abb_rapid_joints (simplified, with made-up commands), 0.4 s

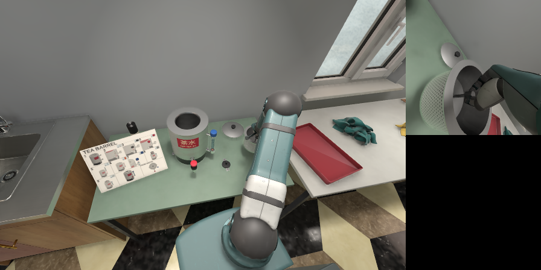R joints 39 53 96 -11 -30, 554 -400 209, -8 -32 -94, 97 -26 1, 3, tips 15 34 124, 16 60 125, 7 45 62. Torso joints 832. Base. Camera 15 147 990, 63 -21 -75, -32 -95 0
MoveAbsJ [38.6,53.5,95.7,-10.6,-30.2], v10, fine, tool0;
g_MoveTo 3.3;
Set_thumb [15.5,34.2,123.6];
Set_index [15.7,59.9,124.8];
Set_middle [6.7,45.2,62.2];
Set_torso [832.0];
Set_base [0.0,0.0,0.0];

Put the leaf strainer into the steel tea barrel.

MoveAbsJ [32.2,43.0,101.9,-5.9,-30.1], v300, fine, tool0;
g_MoveTo 0.0;
Set_thumb [20.2,70.0,105.1];
Set_index [23.6,25.0,104.9];
Set_middle [6.6,44.6,62.8];
